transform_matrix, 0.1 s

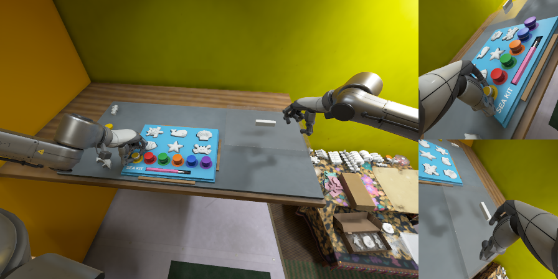R 697 -139 109, 2 2 -100, 65 76 2, 27, tips 15 20 122, 17 81 123, 7 47 80, -11 43 71. L 469 388 35, 0 0 -100, -94 34 0, 13, tips 16 -30 122, 18 -70 123, 7 -48 68, -11 -46 60. Base. Head 15 46. Camera 114 22 573, 68 18 -71, 26 -96 0
right matrix: -0.760 0.650 0.016 0.697 0.650 0.760 0.016 -0.139 -0.001 0.023 -1.000 0.109; gripper: 0.027; thumb: 0.015 0.020 0.122; index: 0.017 0.081 0.123; middle: 0.007 0.047 0.080; ring: -0.011 0.043 0.071
left matrix: -0.343 -0.940 -0.004 0.469 -0.940 0.343 0.001 0.388 0.000 0.004 -1.000 0.035; gripper: 0.013; thumb: 0.016 -0.030 0.122; index: 0.018 -0.070 0.123; middle: 0.007 -0.048 0.068; ring: -0.011 -0.046 0.060
base: 0.000 0.000 0.000
head: 0.268 0.801

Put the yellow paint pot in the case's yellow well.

right middle: 0.007 0.047 0.079
left matrix: -0.342 -0.940 0.004 0.469 -0.940 0.342 0.003 0.388 -0.004 -0.003 -1.000 0.037; gripper: 0.014; thumb: 0.016 -0.029 0.122; index: 0.018 -0.071 0.123; ring: -0.012 -0.046 0.060
